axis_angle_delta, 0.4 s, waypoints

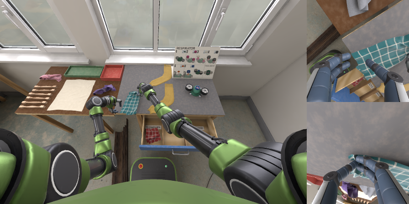R 721 136 784, 19 37 -91, -97 -6 -23, 0, tips 0 -8 145, 12 4 146, -12 3 147. L 539 289 827, 13 -15 -98, 79 -59 19, 35, tips 0 27 145, 12 -25 147, -12 -26 147. Base. Head 0 57. Camera 104 2 1601, 54 0 -84, 0 -100 0

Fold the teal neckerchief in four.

right position: 0.3 0.0 0.0; rotation: -0.33 -0.94 0.03 0.3; thumb: 0.0 1.1 -0.5; index: 0.0 -0.9 -0.4; middle: 0.0 -1.0 -0.5
left position: 1.0 -0.2 0.0; rotation: 0.42 0.56 -0.71 4.7; gripper: 3.6; thumb: 0.0 0.0 0.0; index: 0.0 0.1 0.0; middle: 0.0 0.0 0.0
base: 0.0 0.0 0.0
